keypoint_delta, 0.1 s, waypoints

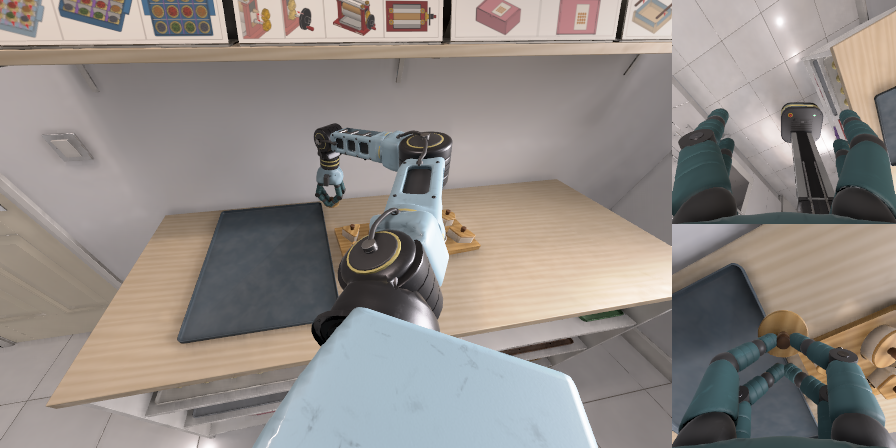R -19 465 637, 0 100 1, 98 0 -22, 10, tips 18 -13 131, 19 12 131, -19 6 129, -19 -6 129. L -527 265 -98, 0 100 0, 34 0 94, 112, tips 19 66 131, 19 -66 131, -19 -66 131, -19 66 131. Base. Head -70 42. Camera 577, 0 67 74, 100 0 0

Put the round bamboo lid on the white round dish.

R587501468514499503488499493t500511496i500482493m500490496r500509496 L499501499500500501500500501 B500500500 E504500
